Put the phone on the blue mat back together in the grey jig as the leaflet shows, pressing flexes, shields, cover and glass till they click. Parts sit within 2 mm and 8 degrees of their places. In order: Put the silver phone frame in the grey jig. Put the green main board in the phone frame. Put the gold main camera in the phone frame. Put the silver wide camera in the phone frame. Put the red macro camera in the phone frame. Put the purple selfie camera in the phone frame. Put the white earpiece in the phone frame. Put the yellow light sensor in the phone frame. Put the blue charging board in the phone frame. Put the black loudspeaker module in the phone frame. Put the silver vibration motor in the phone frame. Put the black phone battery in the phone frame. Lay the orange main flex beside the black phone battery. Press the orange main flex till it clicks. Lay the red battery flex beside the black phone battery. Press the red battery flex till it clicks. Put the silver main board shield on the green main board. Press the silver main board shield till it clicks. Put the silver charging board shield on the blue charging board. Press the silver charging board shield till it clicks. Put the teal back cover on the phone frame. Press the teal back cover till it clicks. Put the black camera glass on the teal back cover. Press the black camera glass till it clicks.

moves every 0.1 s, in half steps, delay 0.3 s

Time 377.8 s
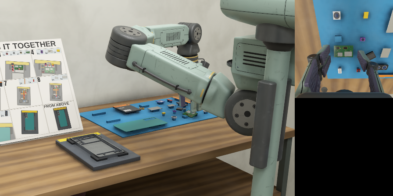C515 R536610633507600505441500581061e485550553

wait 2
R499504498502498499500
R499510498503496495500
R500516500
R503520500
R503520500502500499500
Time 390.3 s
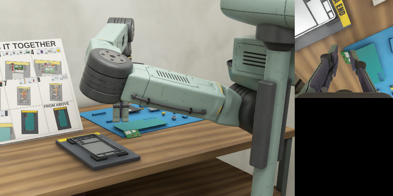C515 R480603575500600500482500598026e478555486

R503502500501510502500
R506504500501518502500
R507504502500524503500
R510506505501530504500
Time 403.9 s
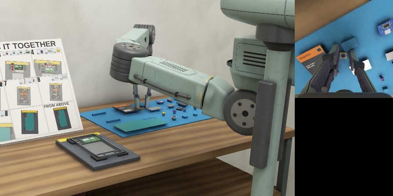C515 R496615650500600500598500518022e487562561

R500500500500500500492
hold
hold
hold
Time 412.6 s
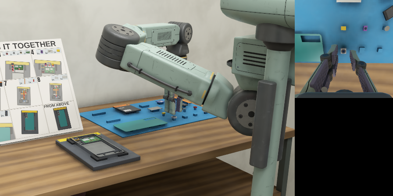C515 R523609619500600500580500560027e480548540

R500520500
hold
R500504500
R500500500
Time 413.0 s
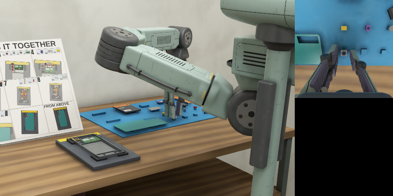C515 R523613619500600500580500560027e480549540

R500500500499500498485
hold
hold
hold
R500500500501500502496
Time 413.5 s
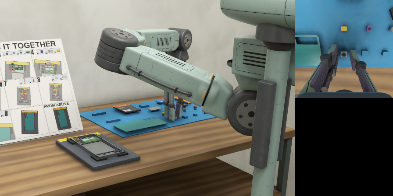C515 R523614619500600500580500560025e479550540

hold
R500500500500500500500
hold
hold
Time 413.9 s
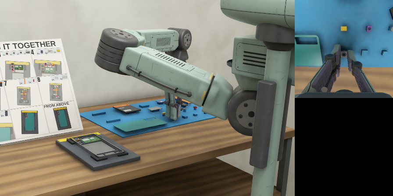C515 R523614619500600500580500560014e479550540

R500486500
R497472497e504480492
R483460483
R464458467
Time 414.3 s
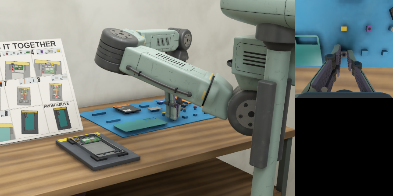C515 R523614619500600500580500560014e479550540

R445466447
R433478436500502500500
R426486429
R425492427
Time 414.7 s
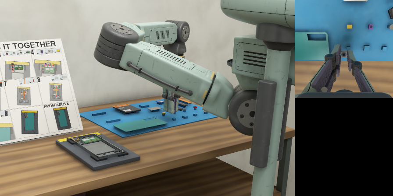C515 R520607615500600500580500560014e479546534

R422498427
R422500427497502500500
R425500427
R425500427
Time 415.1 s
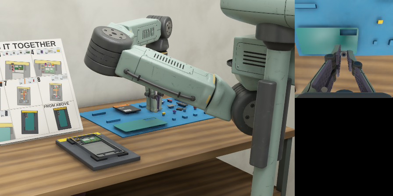C515 R505603601500600501581499559014e476548515

R425500427e512512419
R424500428e516510423
R424500428e517514428
R422502427500502500500e518516432
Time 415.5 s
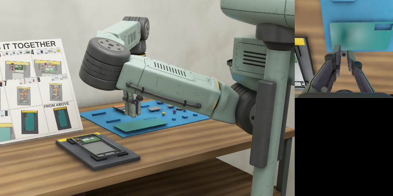C515 R488603585501600500581499559014e476552496

R425504427
R428506430
R433510436
R443514446498500501500
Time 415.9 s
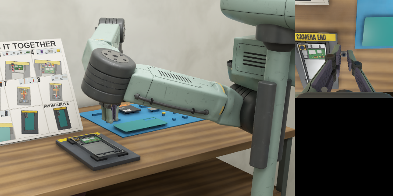C515 R473603570501600500581499558014e480555480

R457518458
R467520468
R480522483
R492520494
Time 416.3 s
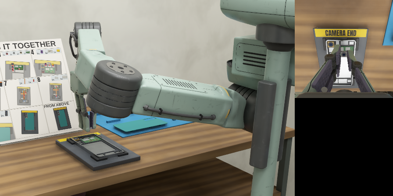C515 R459605556501600500582499558014e483559470

R499512498
hold
R500500500
hold
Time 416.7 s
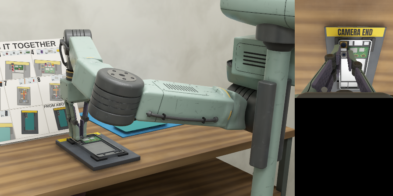C515 R454609552501600500582500558014e484561468

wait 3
R500502500
R500502500500502500500
R500502500
R500502500503500500500
hold
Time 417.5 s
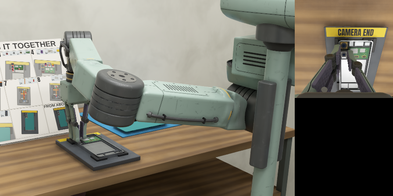C515 R454610552500600500582500558014e484562468

R500502500
hold
hold
hold
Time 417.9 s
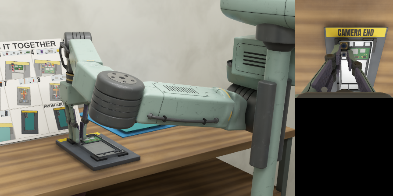C515 R454611552500600501582499557014e484562467

hold
hold
R500500500500502500510
R500500500500502500506
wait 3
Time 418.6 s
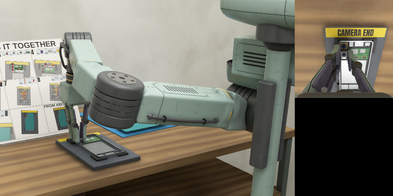C515 R454611552500600501582499557015e484562467

hold
R501488502
R505474506
R521468524
R540472544500498500503
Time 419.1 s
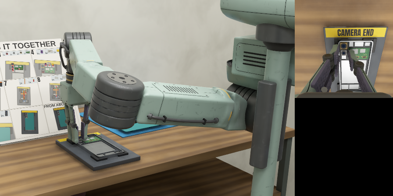C515 R454611552500600501582499557020e484562467

R556480563
R566486575
R570492580
R570496580
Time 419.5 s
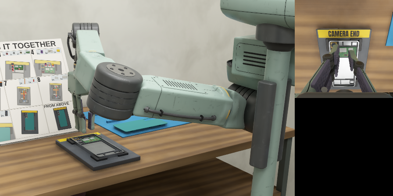C515 R460604558500600501582499557021e483559470

R571500581
R573500583499498498500
R570500580e488478581
R571500581e492478583
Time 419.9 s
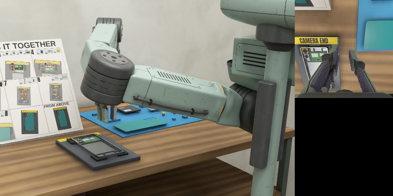C515 R474603575500600501582500557023e478555483

R571500581
R571500581
R570500580
R570500580503498500500
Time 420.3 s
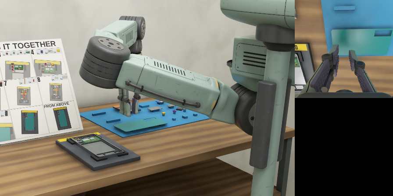C515 R489603592500600500581500558023e476551501

R571500581
R571500581
R571500581500500500500
R570500580
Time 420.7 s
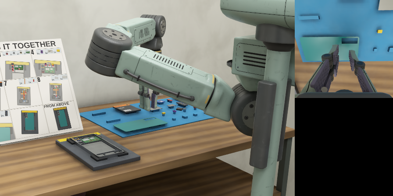C515 R504603609500600500581500559023e476548521

R573498580
R570500580500498500500
R570502580
R569506578
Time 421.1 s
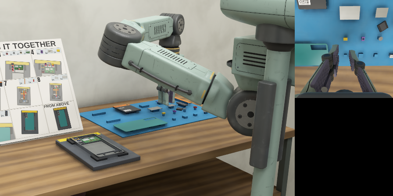C515 R519603626500600500581500559023e481547542

R564508572
R553512560
R544514549
R532518538
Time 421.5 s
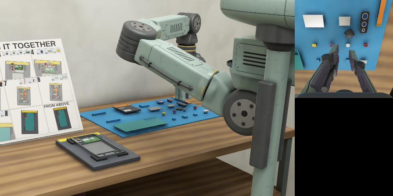C515 R534604643500600499580501560023e491548561

R517520523503498500500
R508522509
R501514502
hold
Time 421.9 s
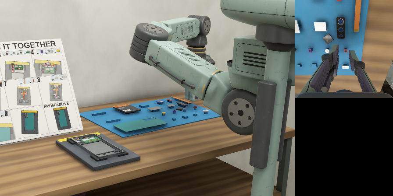C515 R543607653500600499580500560023e500550573

hold
hold
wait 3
R499510498
R500522497e497504500
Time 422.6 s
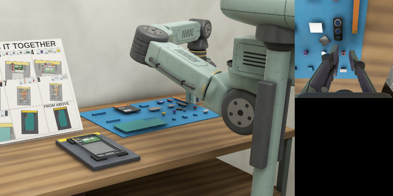C515 R543609653500600500580500560023e500552574

R500524497500498500500e497504500
R499518498e497504500
R499510498
R500504500
hold
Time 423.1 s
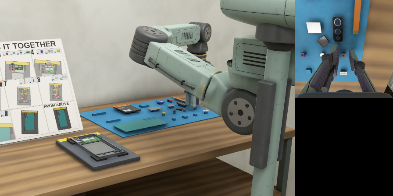C515 R543613653500600500580500561023e500552573

R500500500500500500486
hold
hold
hold
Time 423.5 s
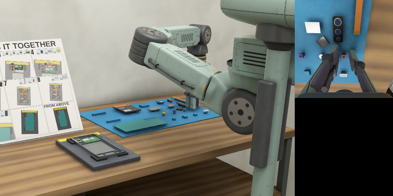C515 R543614653500600500579500561023e499553573

hold
hold
hold
R500500500500500500497
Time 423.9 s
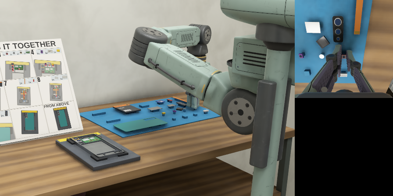C515 R543614653500600500579500561010e499553573

hold
hold
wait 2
R500486500
R496472495
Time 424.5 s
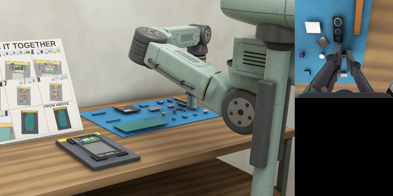C515 R543614653500600500579500561009e499553573

R483460480
R465458462
R448464442499502498500
R435476427
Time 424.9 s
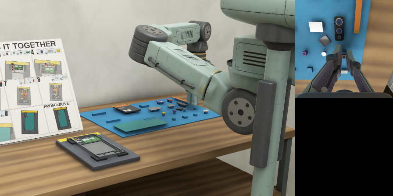C515 R542610652500600500579500561009e499551573

R431486419
R429492416
R428498415
R427500417498502501500
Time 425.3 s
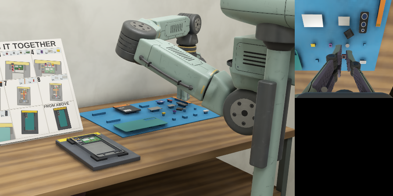C515 R531604639500600500580500560009e491547561

R429500419
R427500417e473498400
R429500416
R429500416
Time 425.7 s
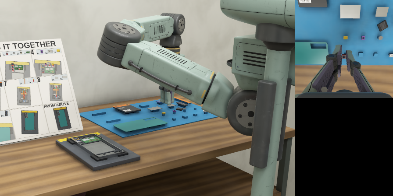C515 R516603621500600501580500560009e481547541

R429502419499502498500
R429500419
R427500417
R430500418
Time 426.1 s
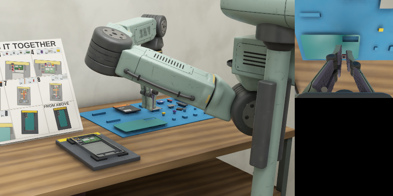C515 R501603604500600501580500560009e476548519

R430502418
R429500419498502501500
R429500419e518512422
R429502416e522510424
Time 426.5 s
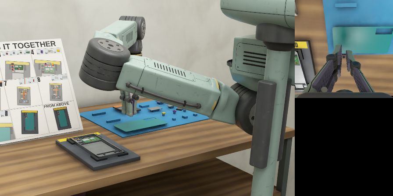C515 R486603586501600501581499559009e476551499

R430504420
R432506424
R438510427
R447512437498502501500
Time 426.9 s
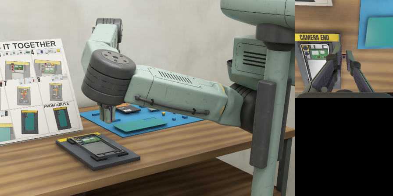C515 R471603569500600501581499558009e479555481

R456518451
R468524462
R481524477
R492520491500500500500
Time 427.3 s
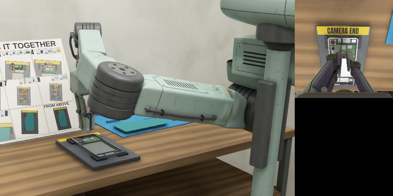C515 R458605554500600500582500557009e484558470

R499514498
hold
hold
hold
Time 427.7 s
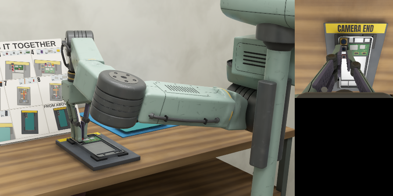C515 R455610550500600500582500557009e485562466

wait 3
R498500501
R498500501497500500500
R498502501
hold
R500502500498500501500
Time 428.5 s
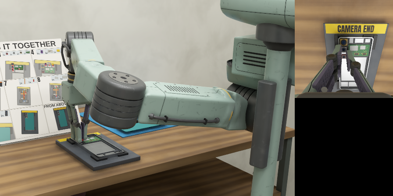C515 R455610550500600500582500557009e485562466

hold
hold
R500502500
hold
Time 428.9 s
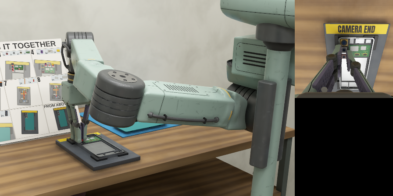C515 R455611550500600498582501557009e485562467

hold
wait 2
R500500497502500499500
R500500497504500499500
hold
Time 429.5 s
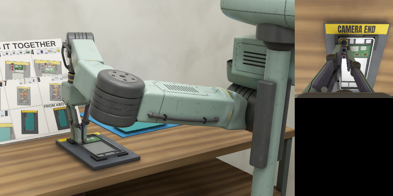C515 R455611550500600498582501557009e484562467

R500500500503500500500
R501500502503500500500
R500500500
R500500500502500499500
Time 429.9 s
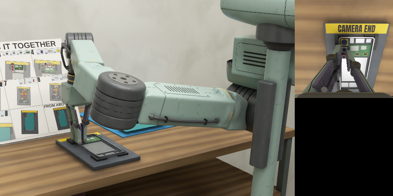C515 R455611550500600500582500557009e485562466

hold
hold
hold
R500500500500500500506
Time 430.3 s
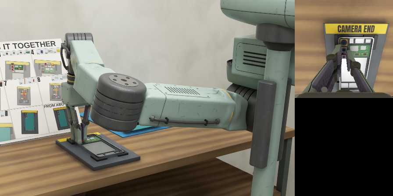C515 R455611550501600502582499557009e485563465

hold
hold
hold
hold
hold
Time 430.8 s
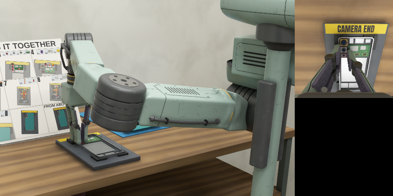C515 R455611550501600502582498557015e485563465

R501486502
R505472506
R519468526
R536472546500500500505
R551480567
R560486577
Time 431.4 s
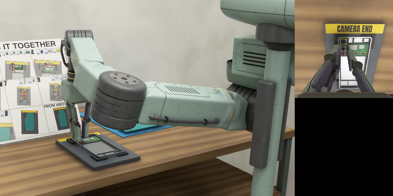C515 R455608551500600502582499557015e485562465

R567492585500498500500
R565496586
R566500583e481476576
R567500585499500498500
